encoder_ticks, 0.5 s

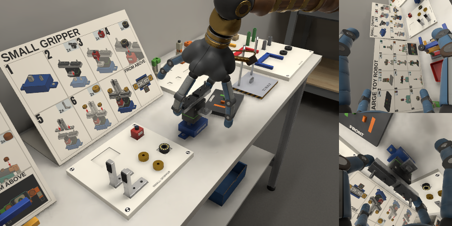R joints 47 74 -92 112 59 -85 -29, 703 -153 955, 30 4 -95, -8 100 1, 125, tips 0 -74 179, 115 0 177, 1 71 179, -115 0 177. L joints 80 55 -50 98 102 -89 33, 659 499 1186, 51 -70 -50, -86 -48 -19, 195, tips 0 110 179, 110 0 179, 0 -110 179, -110 0 179. Torso joints 355. Camera 296 391 1387, 55 -60 -58, -75 -67 -1
2577,2889,1001,3326,2721,1083,1721,125,0,-74,179,115,0,177,1,71,179,-115,0,177,2960,2676,1485,3167,3210,1031,2419,195,0,110,179,110,0,179,0,-110,179,-110,0,179,355

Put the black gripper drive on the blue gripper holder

2577,2888,1001,3325,2720,1083,1721,110,0,-41,172,115,0,177,-1,25,166,-115,0,177,2961,2675,1485,3167,3210,1031,2419,195,0,110,179,110,0,179,0,-110,179,-110,0,179,355
